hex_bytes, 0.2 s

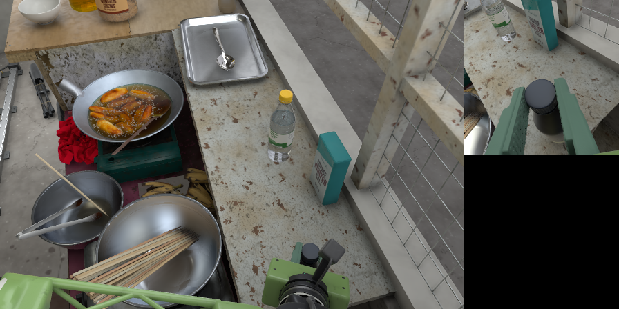R 126 598 312, 24 53 81, 96 0 -29, 29. Base. Camera 774, -1 75 66, 100 1 0

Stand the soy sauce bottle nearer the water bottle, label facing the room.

8667DC7E37107FD895C37800800800
